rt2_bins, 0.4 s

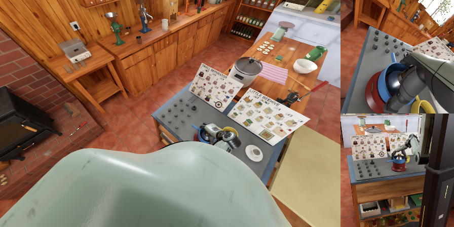R 488 -47 124, 0 0 -100, 69 73 0, 115, tips 19 -15 146, 27 130 145, 5 128 149, -16 124 146. Base. Camera 89 34 940, 45 26 -85, 50 -87 0

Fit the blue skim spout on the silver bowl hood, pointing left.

0 128 128 125 128 128 128 11 130 121 126 129 137 125 128 136 127 128 129 128 128 128 128
